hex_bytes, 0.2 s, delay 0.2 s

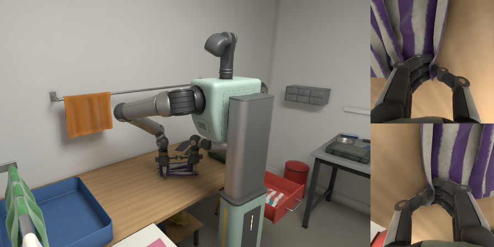R 55 753 1316, -4 100 6, -22 -7 97, 0, tips 0 -7 141, 23 8 144, 0 11 145, -23 8 144. L -129 753 1289, 3 100 7, 13 6 -99, 1, tips 0 7 141, 23 -8 144, 0 -12 146, -23 -8 144. Base. Camera 1550, 0 30 95, 100 -1 0

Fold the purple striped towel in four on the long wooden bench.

800800800800800800F90800800800800800800800800800800800800800800800800800800FB58008148128008008008007EE80A8007EB80D800800800
